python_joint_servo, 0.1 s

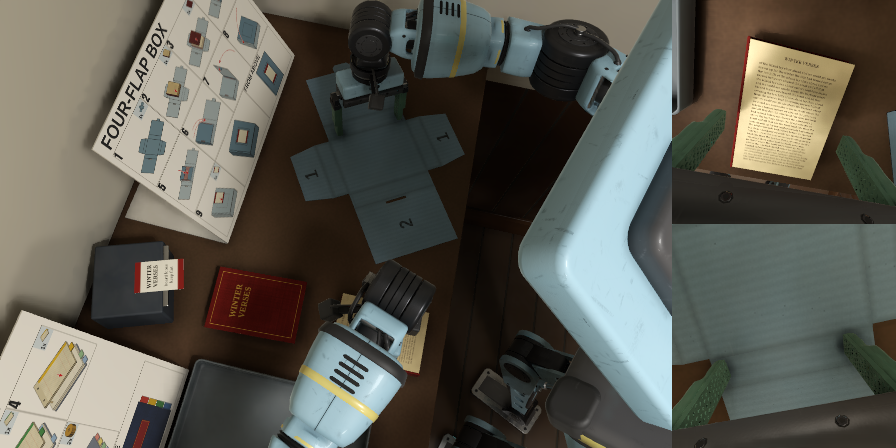R joints 104 22 -75 53 83 -93 -115, 632 -209 15, -14 11 -98, 59 81 0, 110. L joints 107 37 -86 126 80 -92 110, 389 122 59, 1 -1 -100, 38 -93 1, 110. Torso joints 380. Base. Camera 361 326 943, 20 -32 -93, -82 -58 3
right.servo_j([1.812, 0.392, -1.307, 0.917, 1.445, -1.624, -2.008])
right.gripper.move(0.110)
left.servo_j([1.875, 0.651, -1.501, 2.194, 1.405, -1.610, 1.921])
left.gripper.move(0.110)
torso.move(0.380)
base.move(0.000, 0.000, 0.000)

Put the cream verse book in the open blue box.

right.servo_j([1.811, 0.392, -1.307, 0.916, 1.445, -1.622, -2.008])
left.servo_j([1.868, 0.651, -1.506, 2.192, 1.394, -1.606, 1.919])
